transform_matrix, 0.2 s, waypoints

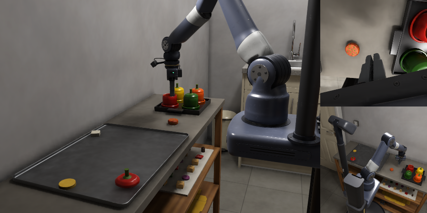R 487 -198 123, 0 1 -100, 38 -92 -1, 4. Base. Camera -5 1082 461, 38 -88 -28, -92 -39 -3
matrix: 0.923 0.384 0.000 0.487 0.384 -0.923 0.005 -0.198 0.002 -0.005 -1.000 0.123; gripper: 0.004
base: 0.000 0.000 0.000

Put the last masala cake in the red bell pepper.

matrix: 0.952 0.305 -0.002 0.481 0.305 -0.952 0.006 -0.183 0.000 -0.006 -1.000 0.106; gripper: 0.040
